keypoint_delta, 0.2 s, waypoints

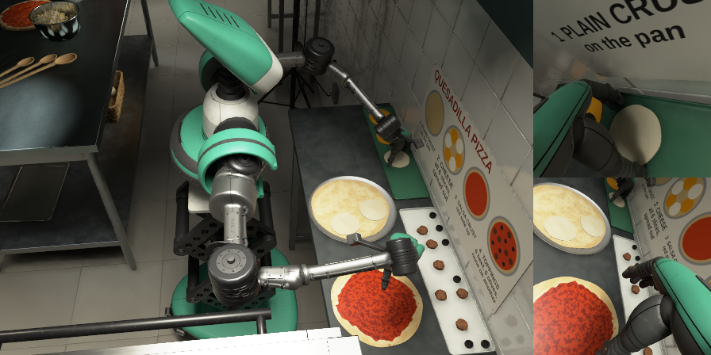R 293 986 628, 2 100 2, 43 -2 90, 96, tips 15 -12 123, 21 106 124, 4 106 125, -13 107 122, -28 104 102. L 437 1141 1162, 2 100 2, -64 3 -77, 87, tips 15 5 124, 24 -97 126, 6 -98 125, -10 -40 66, -21 -39 59. Base. Camera 1162, 0 73 68, 100 1 0

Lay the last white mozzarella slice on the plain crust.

R500500500t500500500i500500500m500500500r500500500l500500500 L500505500497501497503500503t500500500i500500500m500500500r500500500l500500500
